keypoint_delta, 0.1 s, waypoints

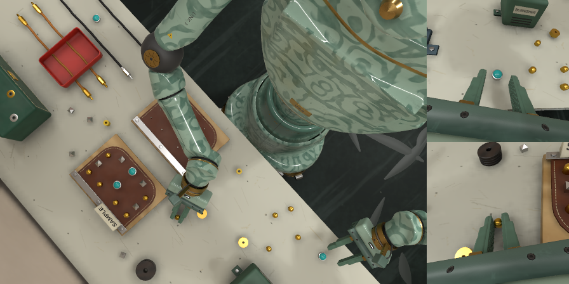R -104 1109 -93, -36 65 -67, -88 0 48, 14. L 325 1072 -189, -66 64 -41, -52 0 85, 38. Base. Camera 1125, -1 99 10, 100 1 0

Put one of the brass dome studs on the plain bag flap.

R499500500490498506513499493 L500501500499500499499500499 B501500501
